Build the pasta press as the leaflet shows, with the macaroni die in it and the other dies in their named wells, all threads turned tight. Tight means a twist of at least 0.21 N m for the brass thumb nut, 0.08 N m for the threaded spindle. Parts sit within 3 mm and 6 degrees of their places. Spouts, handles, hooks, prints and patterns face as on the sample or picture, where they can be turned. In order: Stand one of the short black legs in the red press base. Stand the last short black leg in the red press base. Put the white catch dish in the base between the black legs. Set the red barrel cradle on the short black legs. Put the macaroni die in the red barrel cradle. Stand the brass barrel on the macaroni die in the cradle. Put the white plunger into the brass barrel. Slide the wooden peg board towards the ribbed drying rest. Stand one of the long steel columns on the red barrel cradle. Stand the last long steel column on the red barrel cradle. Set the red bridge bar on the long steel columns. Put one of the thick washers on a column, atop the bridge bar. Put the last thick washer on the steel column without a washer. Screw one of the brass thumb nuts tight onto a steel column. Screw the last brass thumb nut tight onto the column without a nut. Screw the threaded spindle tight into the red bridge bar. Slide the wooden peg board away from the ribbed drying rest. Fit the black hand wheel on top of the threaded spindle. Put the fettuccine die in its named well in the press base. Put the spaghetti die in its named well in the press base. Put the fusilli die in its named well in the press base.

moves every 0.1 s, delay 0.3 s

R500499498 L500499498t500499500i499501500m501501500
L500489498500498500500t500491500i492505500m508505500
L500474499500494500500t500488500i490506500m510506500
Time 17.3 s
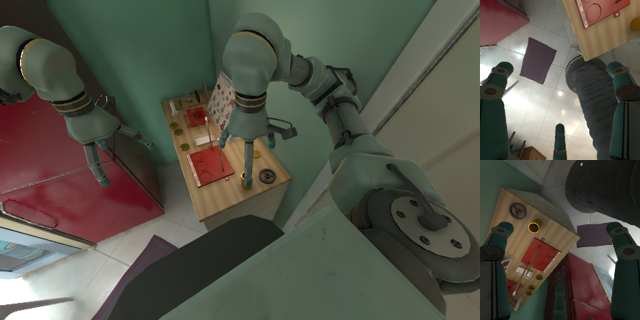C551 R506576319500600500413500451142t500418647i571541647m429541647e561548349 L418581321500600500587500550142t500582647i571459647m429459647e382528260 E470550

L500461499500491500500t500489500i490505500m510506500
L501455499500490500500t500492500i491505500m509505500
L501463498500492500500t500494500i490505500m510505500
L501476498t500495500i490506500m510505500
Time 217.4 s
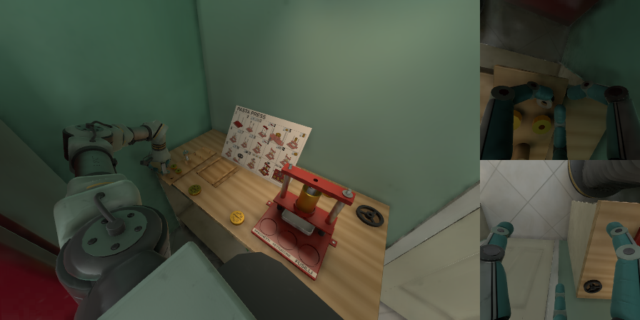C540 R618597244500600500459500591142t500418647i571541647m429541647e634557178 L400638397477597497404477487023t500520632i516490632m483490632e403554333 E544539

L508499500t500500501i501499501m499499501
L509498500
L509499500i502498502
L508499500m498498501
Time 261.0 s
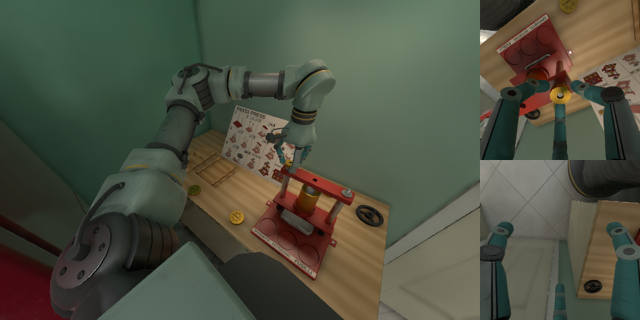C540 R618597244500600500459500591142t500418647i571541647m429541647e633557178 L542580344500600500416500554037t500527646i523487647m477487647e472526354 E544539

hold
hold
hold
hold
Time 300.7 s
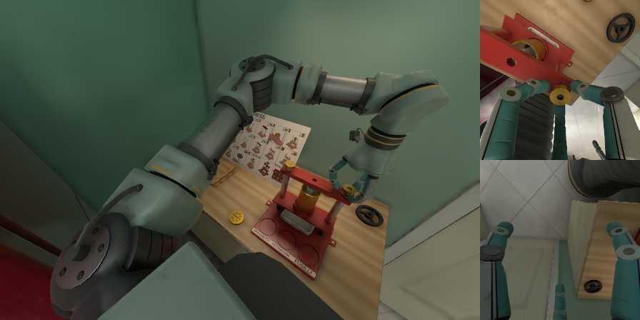C540 R618597244500600500459500591142t500418647i571541647m429541647e633557178 L574580318500600500588500547037t500527647i523487646m477487647e507520341 E544539

L498498500500428500500
L498499500500428500500
L498499500500428500500
L498499500500427500500
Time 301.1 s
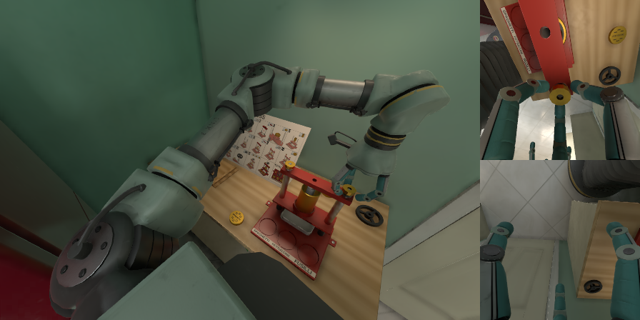C540 R618597244500600500459500591142t500418647i571541647m429541647e633557178 L574580318500600500528500596037t500527647i523487646m477487647e507524342 E544539

L499499499500427500500
L499499499500427500500
L499499499500427500500e506516501
L498499500500431500500
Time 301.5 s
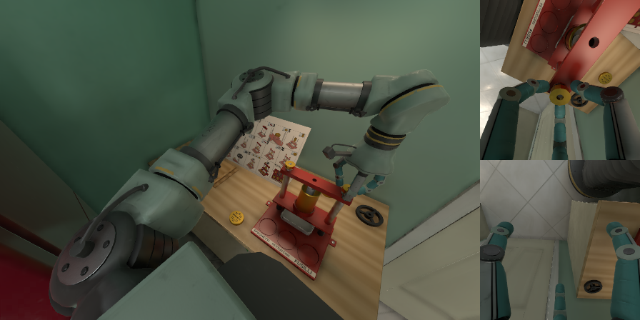C540 R618597244500600500459500591142t500418647i571541647m429541647e633557178 L574580318500600500452500588037t500527647i523487646m477487647e508526343 E544539

L498499500500450500500
L498499500500471500500
hold
hold
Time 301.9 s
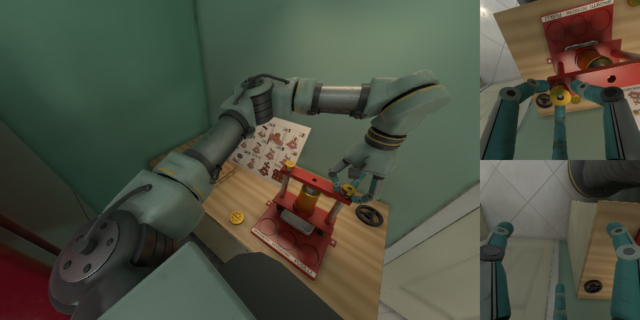C540 R618597244500600500459500591142t500418647i571541647m429541647e633557178 L574580318500600500404500528037t500527647i523487646m477487647e509531343 E544539

hold
hold
L499499500500502500500t500496500i497502500m504502500
L499499500500505500500t500495500
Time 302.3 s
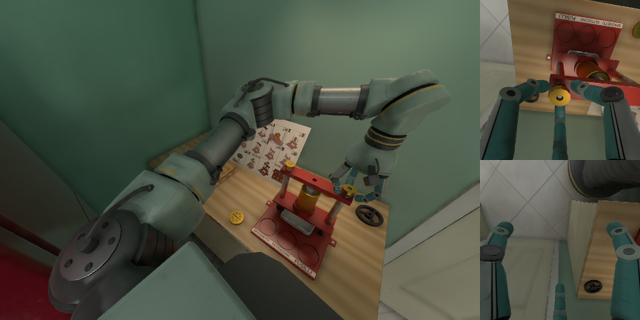C540 R618597244500600500459500591142t500418647i571541647m429541647e633557178 L574580318500600500400500503037t500527647i523487646m477487647e509532343 E544539

L498498500500515500500t500495500i497502500m504502500
L498498500500527499500t500496500i496502500m504502500
L498498500500543499500t500499500m501500500
L498499500500557500500t500495498i495503498m507504497
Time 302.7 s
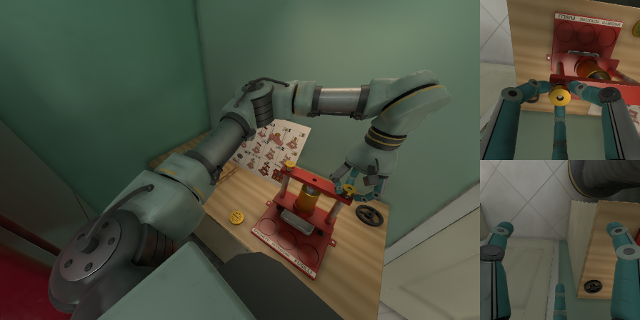C540 R618597244500600500459500591142t500418647i571541647m429541647e633557178 L574580318500600500400500506031t500523647i521488646m479488647e509532343 E544539

L498499500500566500500t500491496i490507495m513507494
L498499501500571500500t500488494i487510492m516509491
L498499501500572500500m515508492
L498498501500573500500t500489495m514508493
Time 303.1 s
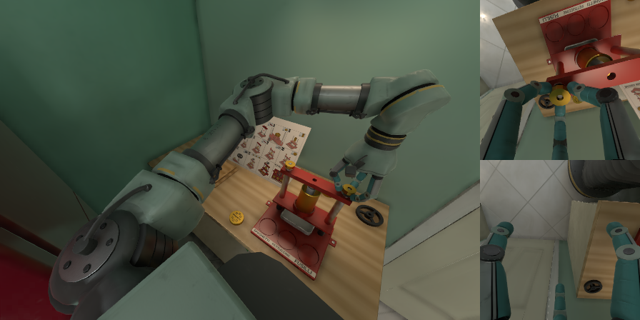C540 R618597244500600500459500591142t500418647i571541647m429541647e633557178 L574580318500600500414500550027t500521646i518488646m481489647e509530343 E544539

L498498501500573500500
L499498501500573499500t500488495i486511492m516509492
L499498501500573499500t500489495i488510493m515509492
L499498501500573499500t500490495i489510493m514508493
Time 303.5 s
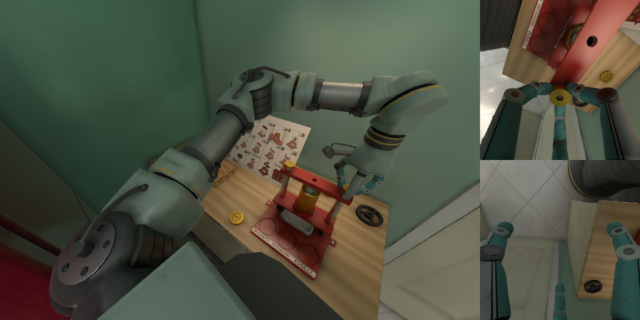C540 R618597244500600500459500591142t500418647i571541647m429541647e633557178 L574580318500600500474500597025t500520646i517489646m482489646e508526342 E544539

L499498501500573500500t500489495i488511493m515509492
L499498501501573500500t500487494i486512491m517510491
L499498500501573499500t500486493i484513490m519511489
L499498500500573499500t500485493i483513489m520512489
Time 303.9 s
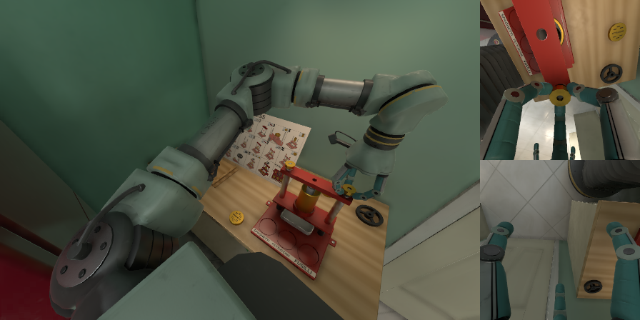C540 R618597244500600500459500591142t500418647i571541647m429541647e633557178 L574580318500600500551500586025t500520646i518489645m482489646e507523342 E544539

L499498500500573499500
L500498500500573500500t500487494i486512491m516510491
L500498500500573500500t500489495i488511493m515509492
L500498500500573500500t500487494i486512492m517510491
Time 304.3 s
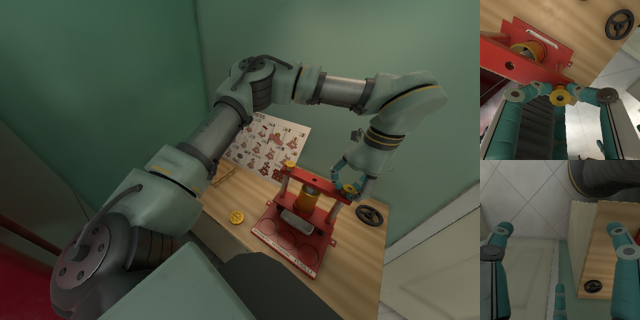C540 R618597244500600500459500591142t500418647i571541647m429541647e633557178 L574580318500600500597500524025t500520646i517489645m482490646e507520341 E544539

L499498499500574499500t500489495i488511493m515509492
L499498499500574499500t500487494i486512492m517510491
L499498499500574499500t500485493i484513490m519511489
L499498499500573500500i483513490m520511489
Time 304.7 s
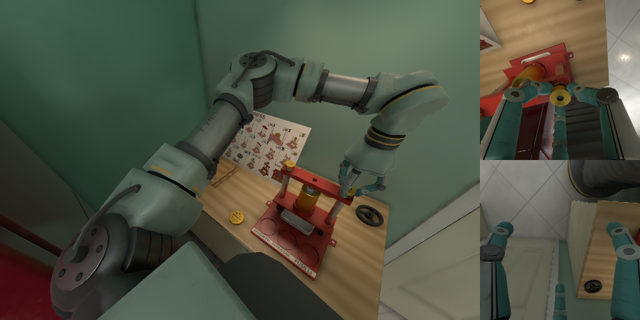C540 R618597244500600500459500591142t500418647i571541647m429541647e633557178 L574580318500600499585500447025t500520646i517489645m482490646e507518340 E544539

L499498499500573500500
L498498499500573499500
L498498499500573499500t500486494i486512491m518510491
L498498499500573499500t500484493i484514490m520512489
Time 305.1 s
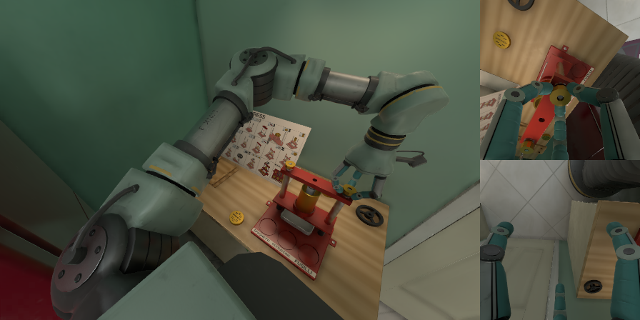C540 R618597244500600500459500591142t500418647i571541647m429541647e633557178 L574580318500600499521499402025t500520646i517489645m482490646e507516339 E544539

L498498499501573500500t500489496i490510494m513508494
L498498499501570500500t500489495
L498498499500551500500
L498499499500530500500m513508493
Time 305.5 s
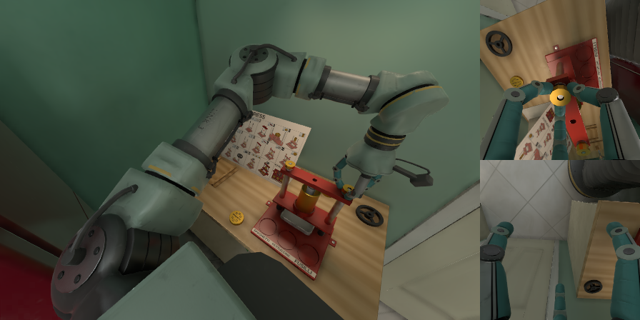C540 R618597244500600500459500591142t500418647i571541647m429541647e633557178 L574580318500600499445500417025t500520646i518490645m482490646e507515338 E544539

hold
hold
hold
L498498500
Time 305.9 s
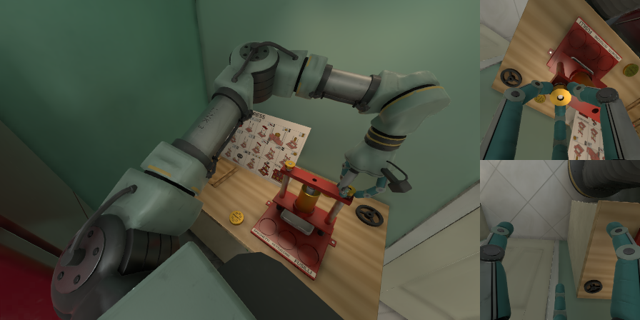C540 R618597244500600500459500591142t500418647i571541647m429541647e633557178 L574580318500600500410500456025t500520646i518490645m482490646e507514338 E544539

hold
Lt500492496i492508495m510506495
L498498500500498500500t500497499i497503499m503502499
L498498499500495500500t500501500i501500500m499500500
L498498499500485500500t500502500i502499500m498499500
L498499500500474500500t500503500i503499500m497499500
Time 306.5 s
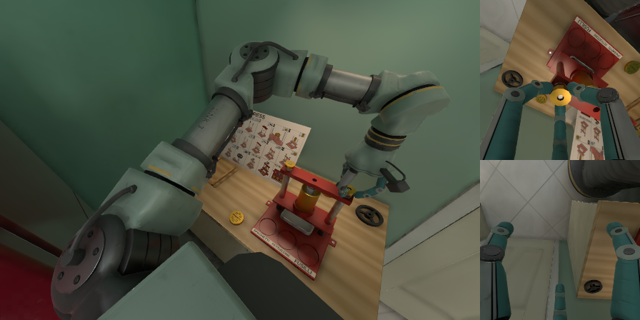C540 R618597244500600500459500591142t500418647i571541647m429541647e633557178 L574580318500600500409500458026t500521646i518490646m482490646e507514338 E544539

L498499500500457499500t500503500i502499500m497499500
L498499500500443499500i501499500
L498499500500434500500
L498499500499430500500t500501500i501499500m499499500
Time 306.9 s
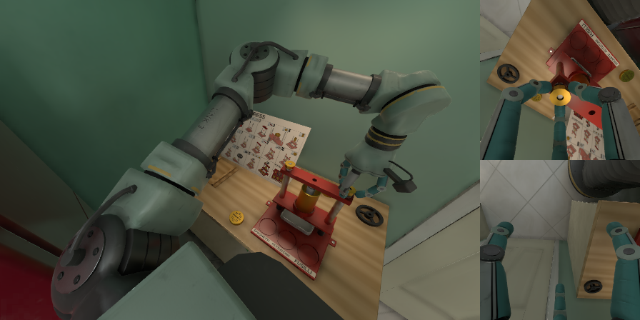C540 R618597244500600500459500591142t500418647i571541647m429541647e633557178 L574580318500600500418500442032t500523646i521489646m479488647e507514338 E544539

L498499500499429500500t500501500e502510504
L498499500500428500500t500501500i502499501
L498499500500428500500t500501500
L498499500500428500500
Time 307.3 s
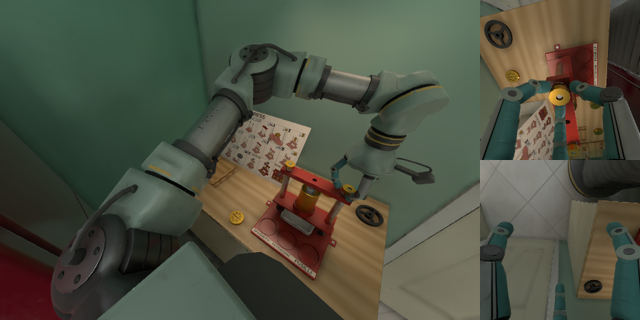C540 R618597244500600500459500591142t500418647i571541647m429541647e633557178 L574580318500600500475500403035t500525646i522488646m477487647e507515338 E544539

L498499500500428500500
L498499500500428500500
L498498500500427500500
L498499500500427500500
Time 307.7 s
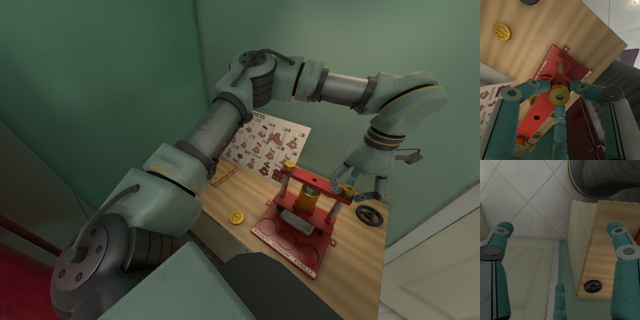C540 R618597244500600500459500591142t500418647i571541647m429541647e633557178 L574580318500600499550499414037t500526646i523487647m477487647e507517340 E544539

L498499500500427500500
L499499500500428500500
L499499500500428500500
L499499500500428500500
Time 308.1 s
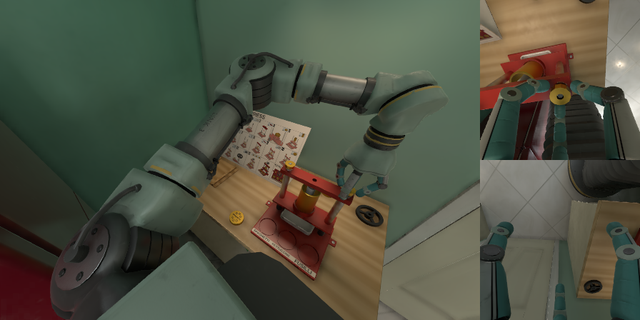C540 R618597244500600500459500591142t500418647i571541647m429541647e633557178 L574580318500600500597500475037t500526646i523487647m477487647e507519340 E544539

L498499500500428500500
L498498500500428500500
L498499500500428500500
L498499500500427500500
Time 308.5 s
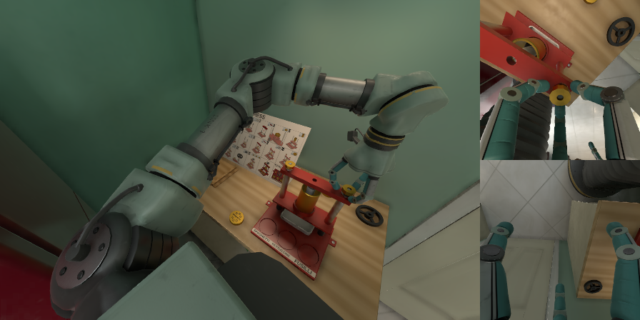C540 R618597244500600500459500591142t500418647i571541647m429541647e633557178 L574580318500600500586500551037t500527646i523487647m477487647e507521341 E544539

L498499499499427500500
L499499499499428500500
L499499499499428500500
L499499500500428500500e504514502
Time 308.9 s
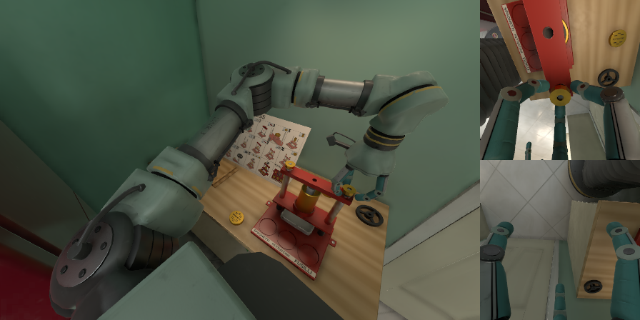C540 R618597244500600500459500591142t500418647i571541647m429541647e633557178 L574580318500600500524500597037t500527646i523487647m477487647e507523342 E544539

L498498500500428500500
L498499500500428500500
L498499500500428500500
L498499500500431500500
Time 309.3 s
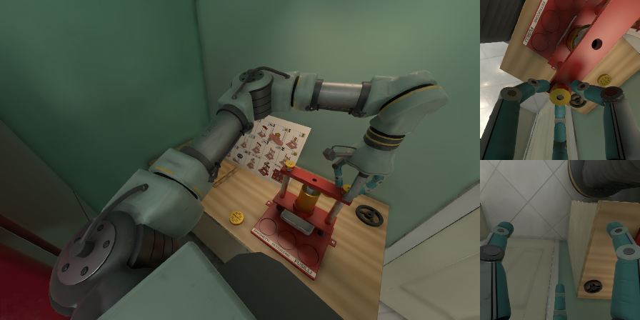C540 R618597244500600500459500591142t500418647i571541647m429541647e633557178 L574580318500600500448501585037t500527646i523487647m477487647e508526343 E544539

L498499500500449500500
hold
hold
L499499499499496500500
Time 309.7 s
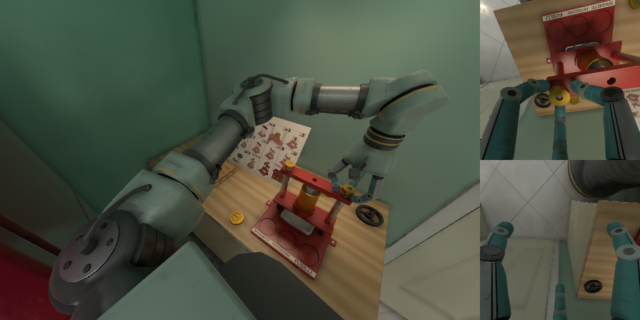C540 R618597244500600500459500591142t500418647i571541647m429541647e633557178 L574580318500600500403500525037t500527646i523487647m477487647e508530343 E544539

hold
hold
L498499500500502500500t500496500i496502500m504502500
L498499500500506500500i495502500
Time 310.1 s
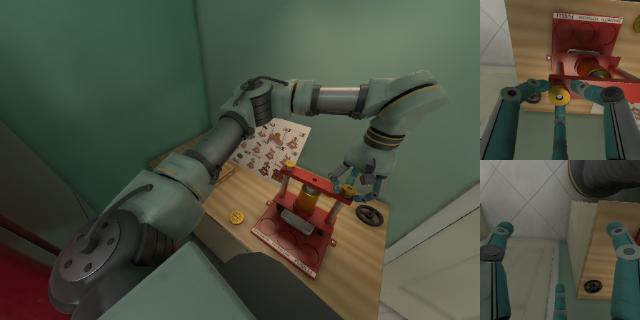C540 R618597244500600500459500591142t500418647i571541647m429541647e633557178 L574580318500600500400500508037t500527646i523487647m477487647e509531343 E544539

L498499500500515500500t500495500i495503500m505503500
L498498500500526500500t500498500i498501500m502501500
L498499500500542500500t500497498i494503497m506503497
L498499500500556500500t500492496i488508493m513507493
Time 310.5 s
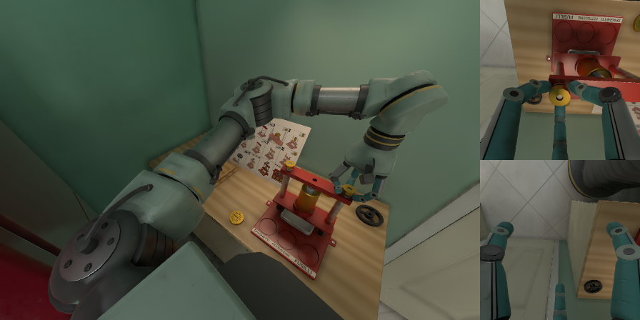C540 R618597244500600500459500591142t500418647i571541647m429541647e633557178 L574580318500600499401500512031t500523646i520488647m479488647e509531343 E544539

L498499500500566499500t500490495i485510492m515508492
L498498501500570499500t500489495i485511491m516509491
L498498501500572499500t500491496i488510493m514507493
L499498501500572500500
